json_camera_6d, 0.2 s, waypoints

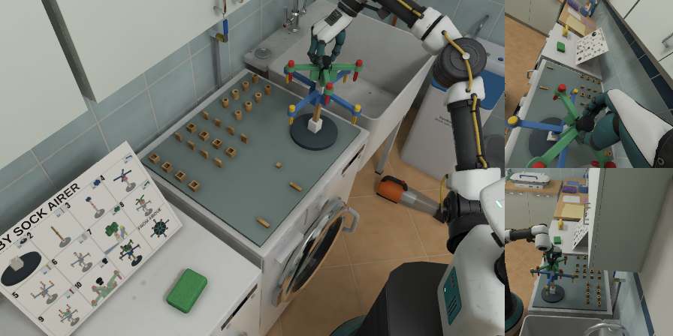R 206 -304 1174, 0 62 79, -89 36 -28, 28, tips 14 24 125, 24 66 126, 6 67 126, -10 40 65, -21 39 59. Base. Camera 1901, 0 -62 -79
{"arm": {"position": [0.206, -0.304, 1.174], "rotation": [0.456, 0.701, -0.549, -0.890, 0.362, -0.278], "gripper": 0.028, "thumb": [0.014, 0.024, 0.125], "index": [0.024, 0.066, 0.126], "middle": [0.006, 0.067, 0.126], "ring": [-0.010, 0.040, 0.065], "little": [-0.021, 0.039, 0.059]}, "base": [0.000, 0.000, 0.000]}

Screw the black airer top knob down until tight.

{"arm": {"position": [0.207, -0.303, 1.175], "rotation": [0.141, 0.777, -0.614, -0.990, 0.115, -0.082], "gripper": 0.012, "thumb": [0.016, 0.043, 0.120], "index": [0.022, 0.058, 0.123], "middle": [0.006, 0.058, 0.122], "ring": [-0.010, 0.040, 0.061], "little": [-0.020, 0.040, 0.055]}, "base": [0.001, 0.001, -0.001]}
